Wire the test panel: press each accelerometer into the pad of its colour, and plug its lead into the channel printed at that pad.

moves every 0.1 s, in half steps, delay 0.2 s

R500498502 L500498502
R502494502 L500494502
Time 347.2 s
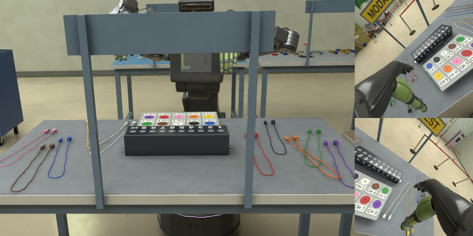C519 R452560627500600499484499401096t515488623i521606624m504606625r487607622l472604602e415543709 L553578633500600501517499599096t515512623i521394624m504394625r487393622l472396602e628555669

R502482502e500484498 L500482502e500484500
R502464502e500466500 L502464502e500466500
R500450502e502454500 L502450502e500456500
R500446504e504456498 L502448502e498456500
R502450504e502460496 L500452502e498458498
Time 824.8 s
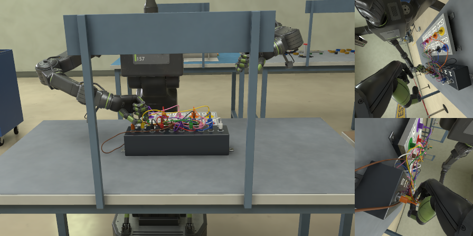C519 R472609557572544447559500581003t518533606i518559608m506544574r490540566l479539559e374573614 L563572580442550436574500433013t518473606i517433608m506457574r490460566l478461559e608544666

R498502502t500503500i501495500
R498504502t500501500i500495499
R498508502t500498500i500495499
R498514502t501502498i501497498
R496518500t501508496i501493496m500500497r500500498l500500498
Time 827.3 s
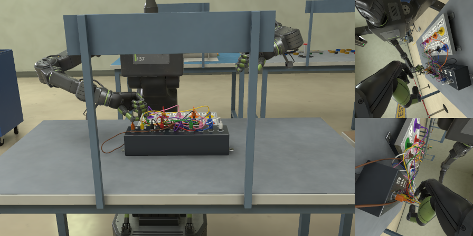C519 R471605557572545447559500581014t517526606i517568608m507544574r490540565l478539559e372571614 L564572580442550436574500433013t518473606i517433608m506457574r490460566l478461559e608544666

R466462527
R477474518
R487488509
hold
hold
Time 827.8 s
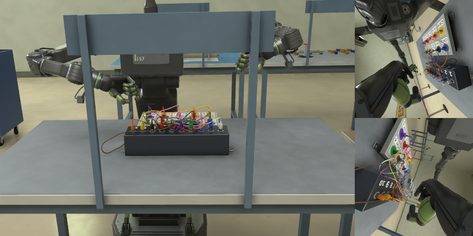C519 R463591563572545447559500581014t517526606i517568608m507544574r490540566l479539560e364564619 L563572580442550436574500433013t518473606i517433608m506457574r490460566l478461559e608544666

hold
R479492508500502500500
R457484515500506502500
R432476521502512502500
R418472524502514502500
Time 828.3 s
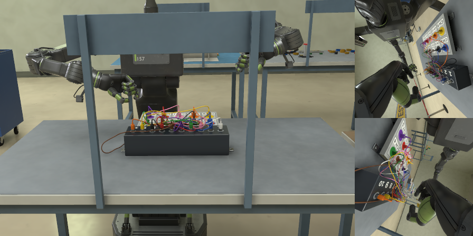C519 R462591563572545447559500580014t517526606i517568608m507544574r490540566l479539560e362563621 L564572580442550436574500433013t518473606i517433608m506457574r490460566l478461559e608544666

R410468527502514502500
R408468527502516502500
R406468527504516502500
R408468527504516502500
R414472526502514502500
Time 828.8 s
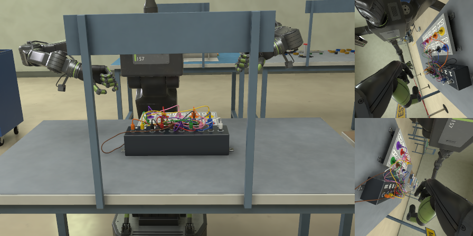C519 R440584569563547439569500572014t517526606i517568608m507544574r490540566l479539560e349557638 L563572580442550436574500433013t518473606i517433608m506457574r490460566l478461559e608544666

R424474522502512502500
R442480518502510502500
R463486511
R482492505500502500500
hold
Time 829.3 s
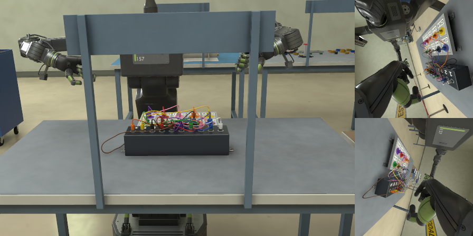C519 R418577575554550432578500563014t517526606i517568608m507544574r490540566l479539560e342552656 L563572580442550436574500433013t518473606i517433608m506457574r490460566l478461559e608544666

hold
hold
hold
hold
hold
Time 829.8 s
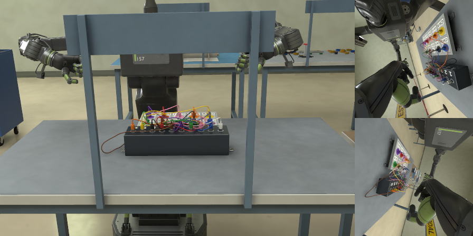C519 R416576575554550432579500562014t517526606i517568608m507544574r490540566l479539560e342552658 L563572580442550436574500433013t518473606i517433608m506457574r490460566l478461559e608544666

hold
hold
hold
hold
hold
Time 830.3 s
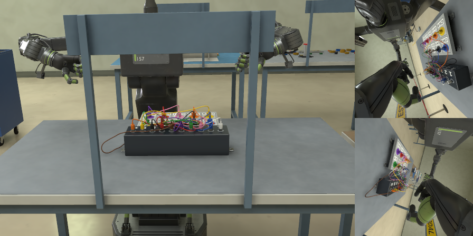C519 R416576575554550432579500562014t517526606i517568608m507544574r490540566l479539560e342552658 L563572580442550436574500433013t518473606i517433608m506457574r490460566l478461559e608544666

done
